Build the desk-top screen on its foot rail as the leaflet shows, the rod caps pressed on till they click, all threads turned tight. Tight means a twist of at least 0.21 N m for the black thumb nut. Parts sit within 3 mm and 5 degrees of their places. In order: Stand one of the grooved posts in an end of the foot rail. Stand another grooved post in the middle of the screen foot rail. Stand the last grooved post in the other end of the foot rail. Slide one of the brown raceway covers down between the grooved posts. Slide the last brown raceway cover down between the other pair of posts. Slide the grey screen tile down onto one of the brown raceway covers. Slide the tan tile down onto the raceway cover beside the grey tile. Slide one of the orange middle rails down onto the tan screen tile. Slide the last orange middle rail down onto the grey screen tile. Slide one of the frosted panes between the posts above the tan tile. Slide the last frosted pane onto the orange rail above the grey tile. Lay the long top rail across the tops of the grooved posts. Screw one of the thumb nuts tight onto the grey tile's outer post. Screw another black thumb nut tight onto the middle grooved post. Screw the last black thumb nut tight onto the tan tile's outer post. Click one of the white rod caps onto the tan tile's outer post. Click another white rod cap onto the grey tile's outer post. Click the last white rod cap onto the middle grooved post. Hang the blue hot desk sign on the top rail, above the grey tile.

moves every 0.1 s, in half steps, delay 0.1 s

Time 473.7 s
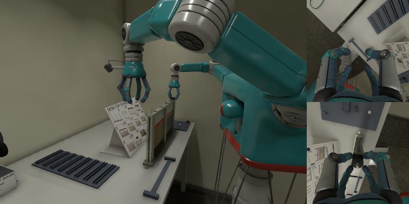C511 R533548548500600500566500425037t500475623i525500623m500525623r475500623e606491554 L478523392500600500404500527050t500532623i532500623m500468623r468500623e516474330

R503496499500392500500
R502498501501392498500
R502498501500394500500
R501498498500394500500
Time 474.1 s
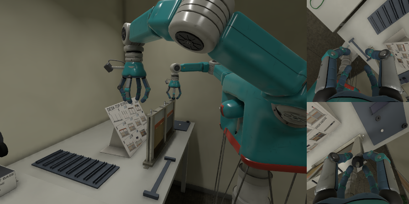C511 R533548548500600500600500507037t500475623i525500623m500525623r475500623e606490554 L478523392500600500404500527050t500532623i532500623m500468623r468500623e516474330

R503496499502394501500
R502496501502394501500
R502498501500394500500
R501498498500394500500
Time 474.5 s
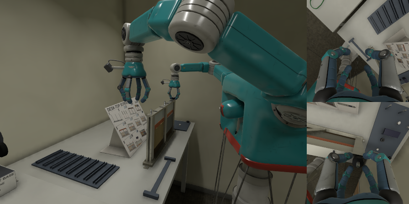C511 R533548548499600500572500570037t500475623i525500623m500525623r475500623e606491554 L478523391500600500404500527050t500532623i532500623m500468623r468500623e516474330

R501498498500394500500
R503498499501394498500e498496499
R502496501501394498500
R500496500500392500500
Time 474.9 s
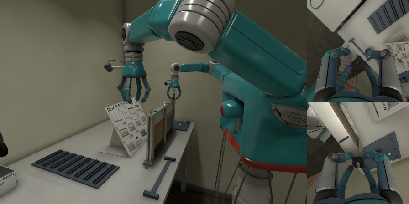C511 R533548548500600500499500600037t500475623i525500623m500525623r475500623e605491554 L478523392500600500404500527050t500532623i532500623m500468623r468500623e516474330

R503498499500394500500
R503498499500394500500
R501498498500394500500
R500498500500394500500
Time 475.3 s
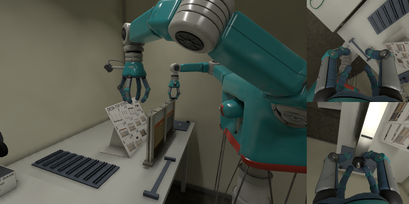C511 R533548548501600500427501568037t500475623i525500623m500525623r475500623e605491554 L478523392500600500404500527050t500532623i532500623m500468623r468500623e516474330

R502496501500400500500
R503496499500438500500
hold
R500498500502496501500
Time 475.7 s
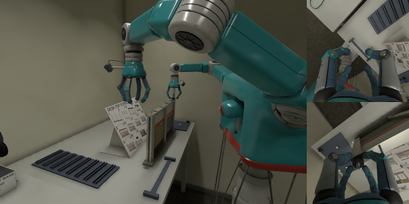C511 R533548548501600500400501508037t500475623i525500623m500525623r475500623e605491554 L478523391500600500404500527050t500532623i532500623m500468623r468500623e516474330

hold
hold
hold
hold
R503498499500506500500t500504500i495500500m500495500r505500500
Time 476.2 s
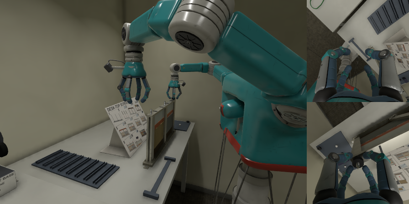C511 R533548548500600500400500507037t500475623i525500623m500525623r475500623e605491554 L478523391500600500404500527050t500532623i532500623m500468623r468500623e516474330

R503498499500510500500
R503496499500512500500t500504500i495500500m500495500r505500500
R502496501500518500500t500504500i495500500m500495500r505500500
R500498500500530500500t500504500i496500500m500496500r504500500
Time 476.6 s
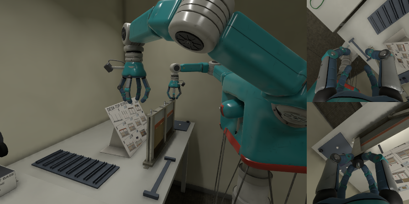C511 R533548548501600500401501515028t500479623i521500623m500520623r480500623e605491554 L478523391500600500404500527050t500532623i532500623m500468623r468500623e516474330

R501498498499544502500i498500500m500498500r501500500
R503498499499570502500t500503498i493500496m500492496r507500496e499492497
R503498499500592500500t500510494i483500490m500482490r518500490
R503496499500600500500t500514492i478500487m500476486r523500487
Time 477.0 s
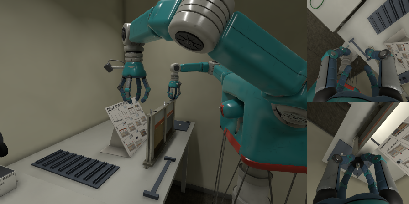C511 R533548548500600500416500555023t500482622i518500623m500518623r482500623e605491554 L478523392500600500404500527050t500532623i532500623m500468623r468500623e516474330

R503496499497602501500t500512494i481500489m500479488r520500489
R503496499499604502500t500510495i482500491m500481490r518500490
R503494499500604500500
R503494499500604500500t500511495i481500490m500480489r519500490
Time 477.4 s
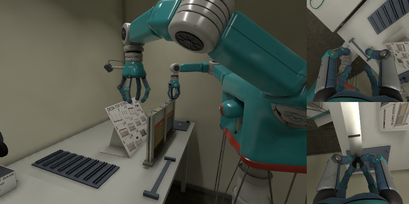C511 R533548548500600500479500598021t500483622i517500622m500517622r483500622e605491554 L478523392500600500404500527050t500532623i532500623m500468623r468500623e516474330

R503496499499604502500
R503496499499604502500t500510495i482500491m500481490r518500491
R503496499500604500500
R503496499500604500500t500511494i481500490m500480489r519500490
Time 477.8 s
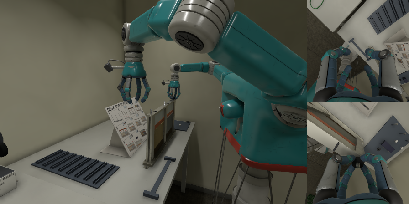C511 R533548548500600500555501584021t500483622i517500622m500517622r483500622e606491554 L478523392500600500404500527050t500532623i532500623m500468623r468500623e516474330

R503496499500604500500i482500490m500482490r518500490
R503496499499604502500
R503496499499604502500e499492497
R503496499500604500500
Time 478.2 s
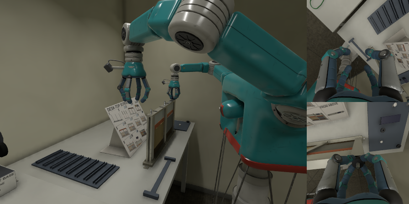C511 R533548548499600500598501520021t500483622i517500622m500517622r483500622e606491554 L478523392500600500404500527050t500532623i532500623m500468623r468500623e516474330

R503496499500604500500i481500489m500480489r519500489
R503496499500604500500i482500490m500482490r518500490
R503496499500604500500
R503496499499604502500
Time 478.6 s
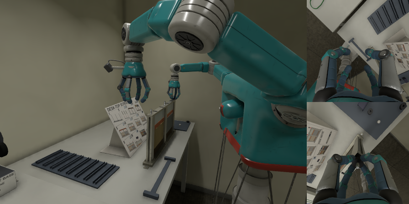C511 R533549548500600500583500445021t500483622i517500622m500517622r483500622e605490553 L478523392500600500404500527050t500532623i532500623m500468623r468500623e516474330

R503496499499604502500
R503496499500604500500
R503496499500604500500
R503496499500604500500
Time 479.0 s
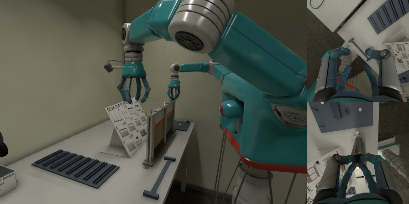C511 R533549548500600501520501402021t500483622i517500622m500517622r483500622e605490554 L478523392500600500404500527050t500532623i532500623m500468623r468500623e516474330

R503496499500604500500i481500490m500480489r520500489
R503496499500604500500t500513493i479500488m500478487r522500487
R503496499499600502500t500515492i476500486m500475485r525500485
R503496499500478500500t500516491i475500485m500474484r526500484
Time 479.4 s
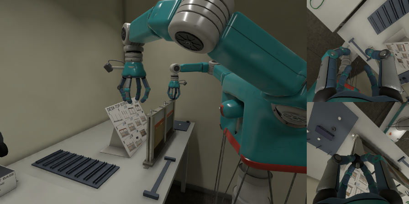C511 R533549548500600501438501421021t500483622i517500622m500517622r483500622e605491554 L478523392500600500404500527050t500532623i532500623m500468623r468500623e516474330

hold
hold
hold
hold
R503496499500508500500
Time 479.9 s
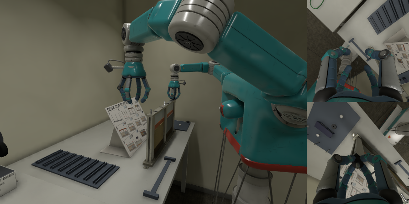C511 R533549548500600501462501408020t500483621i516500622m500517622r483500622e605491554 L478523392500600500404500527050t500532623i532500623m500468623r468500623e516474330

R503496499500516500500
R503496499500518500500
R503496499500518500500
R503496499500520500500t500511495i483500491m500482490r518500490
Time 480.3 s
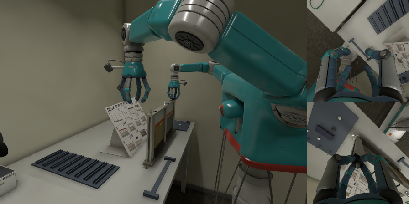C511 R533549548501600501453501412020t500483622i516500622m500517622r483500622e605491554 L478523392500600500404500527050t500532623i532500623m500468623r468500623e516474330

R503496499500520500500t500512493i481500489m500480488r521500488
R503496499500512500500t500514492i478500487m500477486r523500486
Rt500516491i475500485m500474484r526500484
hold
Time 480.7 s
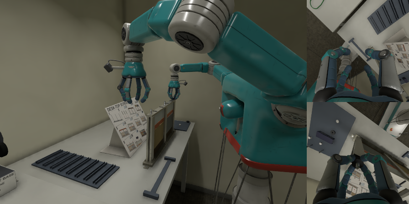C511 R533549548501600501443501418021t500483622i517500622m500517622r483500622e605491554 L478523392500600500404500527050t500532623i532500623m500468623r468500623e516474330

hold
Rt500509496i487500493m500486493r514500493
Rt500500499i499500500m500499500r501500500
Rt500498500i501500500m500501500r499500500
Rt500497500i503500500m500502500r498500500
Rt500497500i503500500m500503500r497500500
Ri503500500
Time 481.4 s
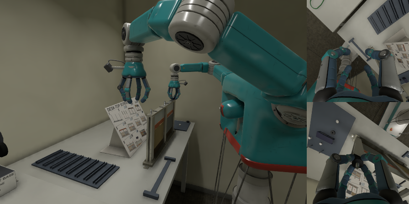C511 R533548548501600501442501418026t500480622i519500622m500519623r480500623e605491554 L478523391500600500404500527050t500532623i532500623m500468623r468500623e516474330

Rt500499500
Rt500499500i503500500m500503500r498500500
Rt500498501i503500500m500503500r498500500
Rm500503500r498500500
Rt500498501r498500500
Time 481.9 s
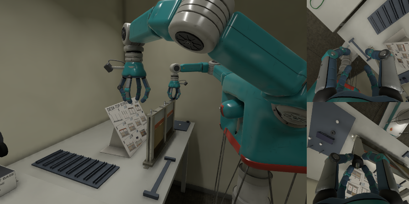C511 R533548548501600501442501419033t500477623i523500623m500523623r477500623e605491554 L478523391500600500404500527050t500532623i532500623m500468623r468500623e516474330

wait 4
R500500500
hold
hold
hold
R503474499t500497500i504500500m500504500r497500500
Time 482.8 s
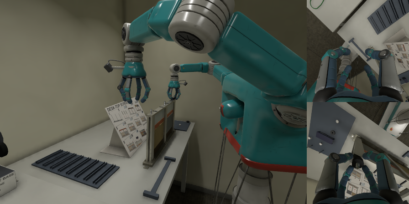C511 R533549548501600501442501419035t500476623i524500623m500524623r475500623e605491554 L478523391500600500404500527050t500532623i532500623m500468623r468500623e516474330

R503450502m500505500
R504442509500490500500t500497500m500503500
R504450516500478500500
R505470524500470500500
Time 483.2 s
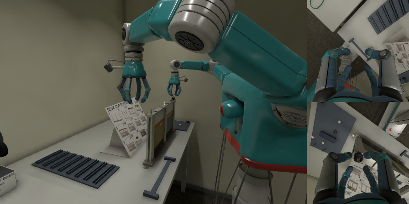C511 R533541549501600501445501417041t500473623i527500623m500528623r473500623e605490553 L478523391500600500404500527050t500532623i532500623m500468623r468500623e516474330

R504490528500466500500
R504500528500464500500
R504502528500464500500
R506504529500464500500
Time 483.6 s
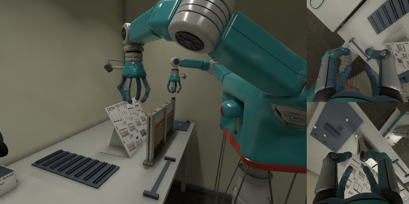C511 R534537555501600500467501406042t500472623i528500623m500528623r473500623e606490553 L478523392500600500404500527050t500532623i532500623m500468623r468500623e516474330

R506504529502464501500
R507510527502464501500
R507516527500464500500
R504524528500464500500
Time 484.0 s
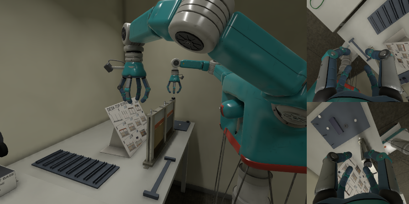C511 R535539561500600501494501400042t500472623i528500623m500528623r473500623e607490554 L478523391500600500404500527050t500532623i532500623m500468623r468500623e516474330

R504530528500464500500
R504542528500464500500
R504552528500464500500
R504558528500464500500
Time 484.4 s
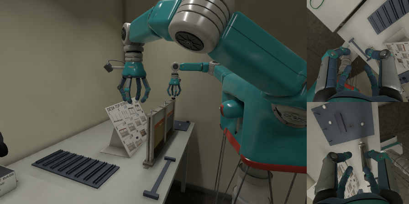C511 R536547568500600500522500402042t500472623i528500623m500528623r473500623e607492554 L478523391500600500404500527050t500532623i532500623m500468623r468500623e516474330

R504562528500466500500
R506566529500466500500e493506500
R505566526499464502500e487508502
R504562528501464503500
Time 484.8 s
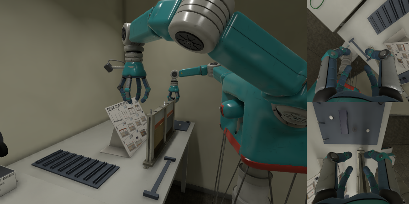C511 R537561574501600500547500412042t500472623i528500623m500528623r473500623e605494555 L478523392500600500404500527050t500532623i532500623m500468623r468500623e516474330

R506564529502464501500
R504564528500464500500
R504566528500464500500
R504566528500464500500
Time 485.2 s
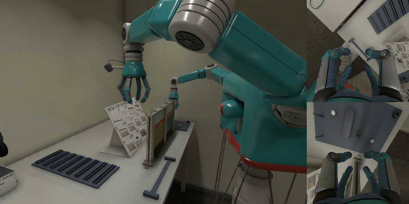C511 R537576580500600500569500428042t500472623i528500623m500528623r473500623e601498555 L478523392500600500404500527050t500532623i532500623m500468623r468500623e516474330

R505564526500464500500
R505558526502468501500
R505552524502470501500
R503540518499476502500
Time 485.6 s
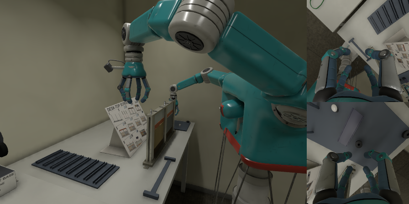C511 R538591587500600500586500449042t500472623i528500623m500528623r473500623e596506556 L478523392500600500404500527050t500532623i532500623m500468623r468500623e516474330

R502530513499482502500
R502524508500488500500
R503518506502492501500
R502508504502496501500
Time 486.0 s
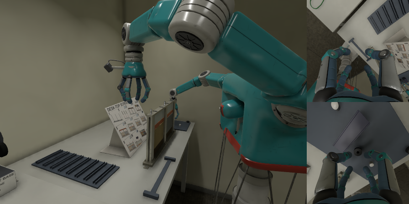C511 R538599590500600499592500462042t500472623i528500623m500528623r473500623e592511556 L478523391500600500404500527050t500532623i532500623m500468623r468500623e516474330

R502500501500498500500
hold
hold
hold
hold
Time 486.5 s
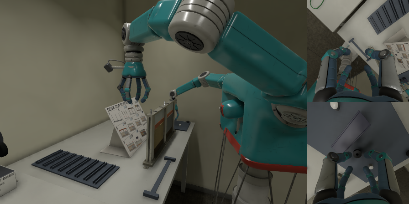C511 R539600590500600499593500464042t500472623i528500623m500528623r473500623e592512556 L478523391500600500404500527050t500532623i532500623m500468623r468500623e516474330

hold
Rt500479500r499500500
Rt500475501
Rt500475500
Rt500477497
Rt500481496
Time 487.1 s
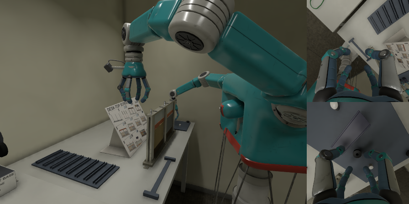C511 R539600590500600499593500464065t500449624i528500623m500528623r472500623e592512556 L478523392500600500404500527050t500532623i532500623m500468623r468500623e516474330

Rt500485497
Rt500490498
Rt500493499
Rt500493498
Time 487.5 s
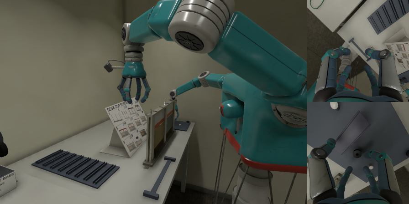C511 R539600590500600499593500464085t500429620i528500623m500528623r472500623e592512556 L478523392500600500404500527050t500532623i532500623m500468623r468500623e516474330

Rt500493498
Rt500494498
Rt500494498
R501500498t500494498
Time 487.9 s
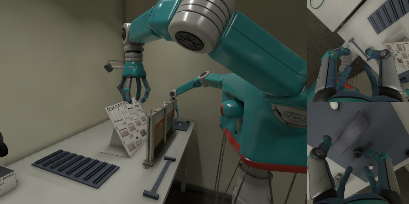C511 R539600590500600499593500464093t500421618i528500623m500528623r472500623e592512556 L478523392500600500404500527050t500532623i532500623m500468623r468500623e516474330

R499512497t500494498
R499526497t500494497
R498532499t500493495
R499532497502498501500t500494495
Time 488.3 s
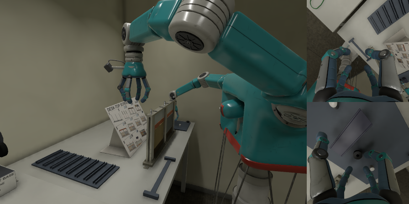C511 R538603590500600500593500464101t500413616i528500623m500528623r472500623e591514556 L478523391500600500404500527050t500532623i532500623m500468623r468500623e516474330

R501524498t500496497
R503518499
R500512500
R500508500
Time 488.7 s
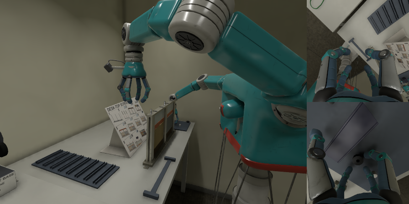C511 R538610590500600500594500465107t500407611i528500623m500528623r472500623e589517555 L478523391500600500404500527050t500532623i532500623m500468623r468500623e516474330

hold
hold
hold
Ri493500501r507500501
hold
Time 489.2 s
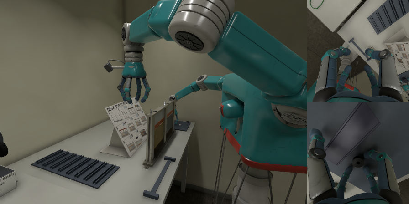C511 R538611590500600500594500465107t500407611i527500623m500528623r472500623e589518555 L478523391500600500404500527050t500532623i532500623m500468623r468500623e516474330

Ri493500501r508500500
Ri493500499r508500499
Ri494500499
hold
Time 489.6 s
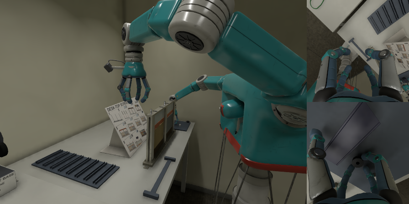C511 R538611590500600500594500465107t500407611i520500624m500528623r480500624e589518555 L478523391500600500404500527050t500532623i532500623m500468623r468500623e516474330

Ri494500499r505500499
Ri492500498r507500498
Ri490500498r510500498
Ri489500497r511500497
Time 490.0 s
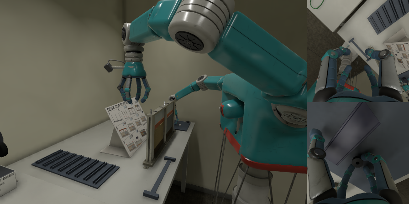C511 R538611590500600500594500465107t500407611i519500624m500528623r481500624e589518555 L478523391500600500404500527050t500532623i532500623m500468623r468500623e516474330

Ri488500495r512500496
Ri487500494r513500494
hold
R501490498
R503478499
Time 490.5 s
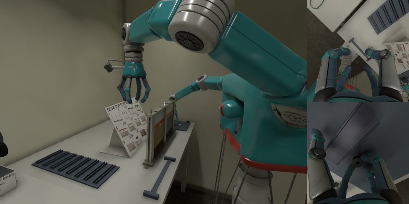C511 R538611590500600500594500465107t500407611i518500625m500528623r482500624e589518555 L478523391500600500404500527050t500532623i532500623m500468623r468500623e516474330

R502462501
R500454500
R500454500
R503460499
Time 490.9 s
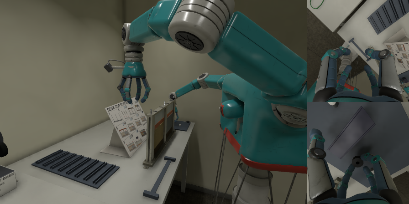C511 R538604590500600500594501465107t500407611i518500625m500528623r482500624e591514556 L478523391500600500404500527050t500532623i532500623m500468623r468500623e516474330

R503474499
hold
hold
hold
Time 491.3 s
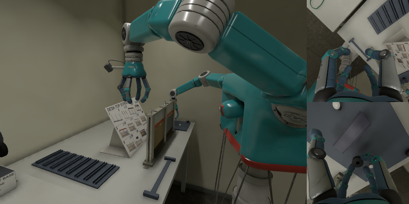C511 R538599590500600500594500465107t500407611i518500625m500528623r482500624e593511556 L478523392500600500404500527050t500532623i532500623m500468623r468500623e516474330

Rt500521511i498500497r502500497
Rt500528514
Rt500529512
Rt500530507i495500497r505500497
Rt500530503i493500497r508500497
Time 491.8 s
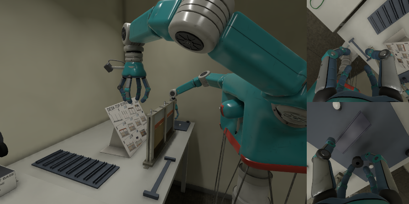C511 R538599590500600500594500465078t500436625i519500623m500528623r481500623e593511556 L478523392500600500404500527050t500532623i532500623m500468623r468500623e516474330

Rt500526500i491500497r509500498
Rt500519497i491500498r508500499
Rt500512496i492500500r508500500
hold
